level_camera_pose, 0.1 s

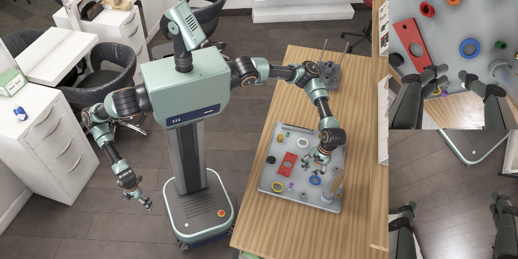R -371 1382 701, 0 100 0, 93 0 -38, 126, tips 0 -75 146, 12 74 147, -12 74 147. L 448 1195 739, -16 99 -1, 69 10 -71, 17, tips 0 18 146, 12 -16 146, -12 -16 146. Base. Camera 2129, -5 77 64, 100 6 0
R407846425500600500593500462126t500500500i500500500m500500500 L612799435484599499569510429017t500500500i500500500m500500500 B500500500

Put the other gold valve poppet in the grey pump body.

L620802436483599499556509418017
